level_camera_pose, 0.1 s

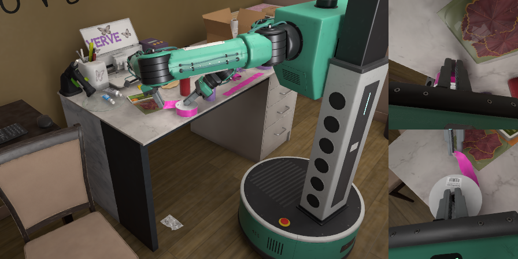R -41 664 1271, -74 66 -7, -9 0 100, 7. L -155 677 1278, 40 92 -7, 17 0 99, 9. Camera 1385, -1 54 84, 100 1 0
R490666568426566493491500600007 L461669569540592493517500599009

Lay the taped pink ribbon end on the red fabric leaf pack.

R490666568426567493491500600008 L459669572530595489537499593007
